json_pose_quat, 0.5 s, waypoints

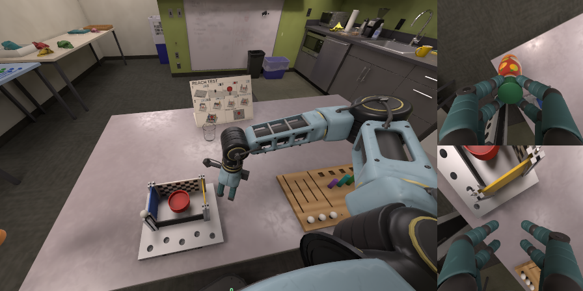R 364 -189 933, 1 1 -100, 70 -71 0, 34, tips 19 -25 131, 19 25 131, -19 25 131, -19 -25 131. L 491 471 1146, 0 0 -100, 74 -67 0, 16, tips 19 16 130, 19 -16 130, -19 -13 130, -19 12 130. Base. Camera 128 -34 1427, 64 -31 -71, -43 -90 0
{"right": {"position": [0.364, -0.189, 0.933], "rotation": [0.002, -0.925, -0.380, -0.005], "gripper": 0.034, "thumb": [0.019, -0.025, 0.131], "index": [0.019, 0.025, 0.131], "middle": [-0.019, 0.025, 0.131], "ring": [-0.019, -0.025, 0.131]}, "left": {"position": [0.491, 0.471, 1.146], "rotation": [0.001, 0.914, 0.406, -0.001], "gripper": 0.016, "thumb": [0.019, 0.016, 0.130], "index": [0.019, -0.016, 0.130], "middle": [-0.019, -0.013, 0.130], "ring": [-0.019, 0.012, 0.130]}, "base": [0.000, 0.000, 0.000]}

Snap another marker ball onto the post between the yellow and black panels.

{"right": {"position": [0.310, -0.325, 0.917], "rotation": [0.000, -0.925, -0.379, 0.000], "index": [0.019, 0.026, 0.131], "middle": [-0.019, 0.024, 0.131]}, "left": {"position": [0.490, 0.470, 1.148], "rotation": [0.001, 0.914, 0.406, 0.000], "gripper": 0.000, "thumb": [0.017, -0.009, 0.117], "index": [0.026, 0.020, 0.105], "middle": [-0.011, 0.015, 0.113], "ring": [-0.011, -0.017, 0.113]}}
